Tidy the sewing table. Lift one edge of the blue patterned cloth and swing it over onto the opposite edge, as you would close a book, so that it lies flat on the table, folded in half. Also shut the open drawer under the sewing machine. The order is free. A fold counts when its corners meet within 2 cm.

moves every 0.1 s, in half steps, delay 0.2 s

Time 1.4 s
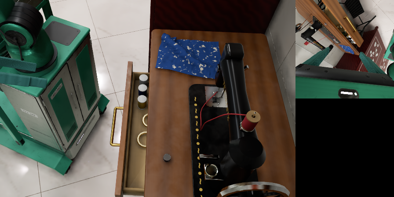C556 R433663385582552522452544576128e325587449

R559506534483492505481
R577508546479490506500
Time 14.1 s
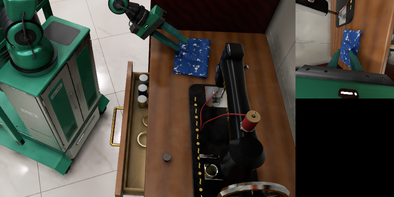C556 R539697451580558484443581512038e423567463

R480480504502500512500
R489486504502500508500
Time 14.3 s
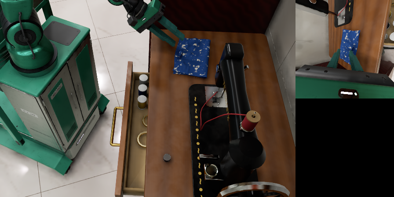C556 R536693452575564485437577513038e416566460

R494494502501500504500
R496498501
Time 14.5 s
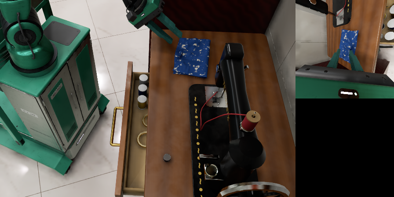C556 R535691452573567485434574514038e413565459

hold
hold
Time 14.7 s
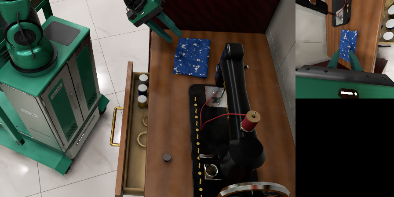C556 R534691452572568485433573514038e413565459

R507504502500500500462
R515512502
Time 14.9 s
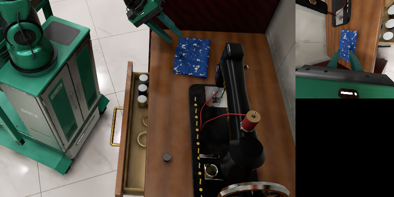C556 R534691452572568485433573514038e413565459

R525520499499500498500
R533524498
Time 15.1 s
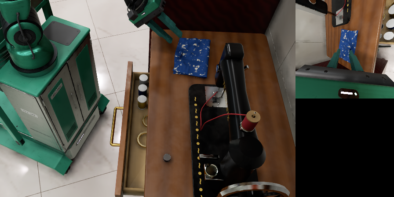C556 R536693452572568485433573514038e416565460

R535528500499500498500
R531530499
